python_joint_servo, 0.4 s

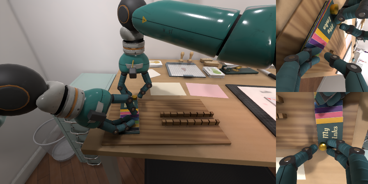R joints 71 12 -43 65 -134 98 140, 523 4 46, 0 0 -100, -2 100 0, 20, tips 0 -18 145, 12 20 147, -12 17 147. L joints 26 32 -34 115 -137 55 -5, 424 16 43, 39 -66 -65, 42 -50 76, 8, tips 0 13 145, 12 -12 147, -12 -12 147. Torso joints 462. Base. Head -1 35. Camera 195 -2 286, 82 -1 -57, -2 -100 0
right.servo_j([1.231, 0.203, -0.753, 1.129, -2.338, 1.715, 2.451])
right.gripper.move(0.020)
right.move_thumb(0.000, -0.018, 0.145)
right.move_index(0.012, 0.020, 0.147)
right.move_middle(-0.012, 0.017, 0.147)
left.servo_j([0.455, 0.555, -0.588, 2.014, -2.394, 0.965, -0.089])
left.gripper.move(0.008)
left.move_thumb(0.000, 0.013, 0.145)
left.move_index(0.012, -0.012, 0.147)
left.move_middle(-0.012, -0.012, 0.147)
torso.move(0.462)
base.move(0.000, 0.000, 0.000)
head.move(-0.017, 0.609)

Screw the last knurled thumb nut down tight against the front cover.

right.servo_j([1.297, 0.262, -0.893, 1.126, -2.189, 1.639, 1.611])
right.gripper.move(0.021)
right.move_thumb(0.000, -0.019, 0.145)
right.move_index(0.012, 0.018, 0.147)
left.servo_j([0.453, 0.554, -0.589, 2.008, -2.392, 0.958, -0.094])
left.gripper.move(0.011)
left.move_index(0.012, -0.017, 0.148)
left.move_middle(-0.012, -0.013, 0.146)
